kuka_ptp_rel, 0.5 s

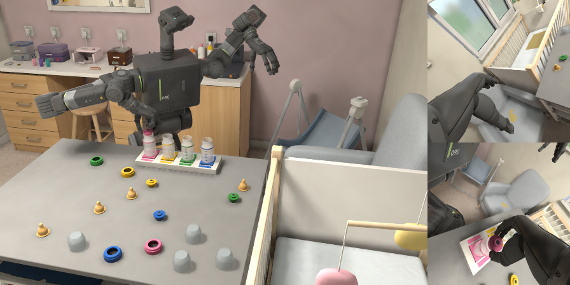R joints 84 78 -58 135 116 -70 -26, 312 -197 147, 0 0 -100, 12 99 0, 37, tips 15 20 125, 24 72 125, 7 71 125, -10 40 63, -22 40 57. L joints 19 129 27 126 102 -67 63, 400 288 347, 17 4 -98, -96 -20 -17, 96, tips 15 12 123, 21 -106 124, 4 -106 125, -13 -107 122, -28 -104 102. Torso joints 185. Base. Camera 1711 -570 848, -79 38 -47, 44 90 -2

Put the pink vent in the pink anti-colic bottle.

R: PTP_REL {A1 -1.10, A2 0.35, A3 -0.60, A4 0.28, A5 -0.97, A6 1.00, A7 -0.66}
R: GRIP(22.0)
